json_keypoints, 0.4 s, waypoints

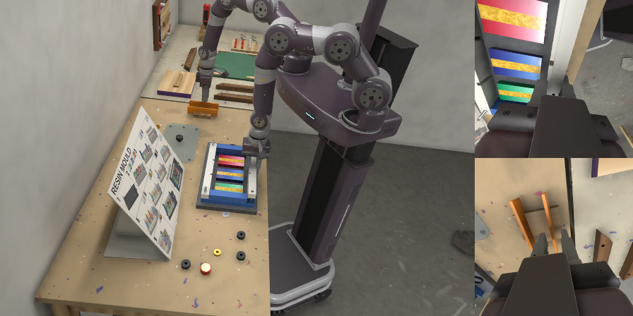R 241 -556 71, -1 0 -100, -49 -87 1, 28. L 279 -17 73, 0 1 -100, -87 49 1, 25. Base. Camera 861 824 922, -41 -67 -62, -89 44 11
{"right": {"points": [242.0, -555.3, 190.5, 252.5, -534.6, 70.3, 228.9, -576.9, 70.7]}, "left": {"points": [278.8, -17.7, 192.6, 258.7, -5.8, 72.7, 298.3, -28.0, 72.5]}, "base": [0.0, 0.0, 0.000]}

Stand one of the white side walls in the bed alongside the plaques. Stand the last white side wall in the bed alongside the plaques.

{"right": {"points": [242.0, -555.3, 190.5, 252.6, -534.6, 70.3, 229.0, -576.9, 70.7]}, "left": {"points": [279.0, -18.0, 185.6, 263.4, -8.7, 65.7, 294.1, -25.8, 65.5]}, "base": [0.0, -0.1, 0.000]}
